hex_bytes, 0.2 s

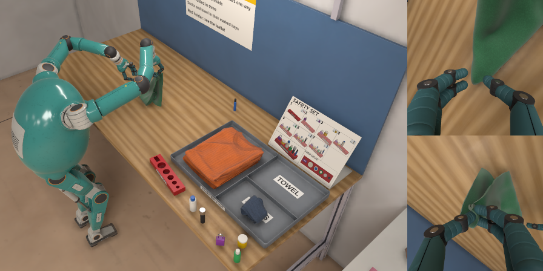R -286 1272 1924, 14 96 23, -98 16 -10, 0, tips 0 -7 142, 12 7 144, -12 8 144. L -463 1378 2060, 42 88 22, -31 37 -88, 24, tips 0 22 146, 12 -20 146, -12 -20 146. Base. Camera 1488, -1 68 74, 100 1 0

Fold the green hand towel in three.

800800800800800800FFF800800800800800800800800800800800800800800800D04800800800800800800800800800800800800
